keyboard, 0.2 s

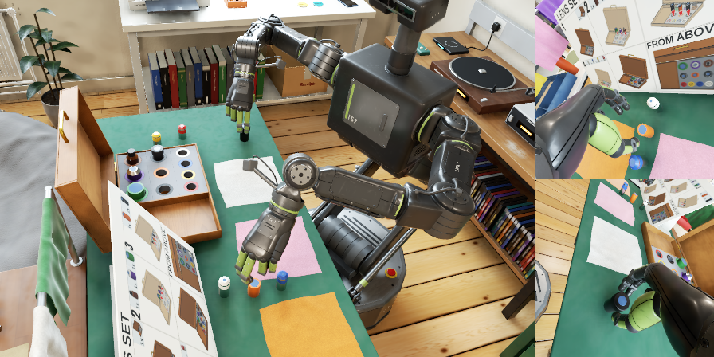R -7 798 1065, 1 100 0, -14 0 -99, 36, tips 15 21 125, 24 72 126, 6 71 126, -10 40 66, -21 39 60. L 33 746 520, -1 100 0, 54 0 84, 50, tips 15 -14 124, 24 -79 126, 6 -79 125, -10 -40 66, -21 -39 59. Base. Camera 1635, 5 69 72, 100 -8 0

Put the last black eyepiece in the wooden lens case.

R> x9 thumb 0 3 0 index 0 -3 0 middle 0 -3 0 L> x1
